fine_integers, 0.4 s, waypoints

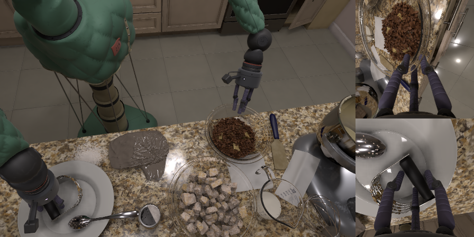R 227 -606 23, -5 -17 -98, -50 -85 17, 51. L 693 -100 71, 10 -57 -82, -90 29 -31, 25. Camera 570 -606 734, -10 50 -86, 94 32 7
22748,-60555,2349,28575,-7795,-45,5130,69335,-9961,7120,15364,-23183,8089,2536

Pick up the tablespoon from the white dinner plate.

22744,-60551,2349,28574,-7798,-46,5129,69343,-9967,7037,15347,-23254,8047,107
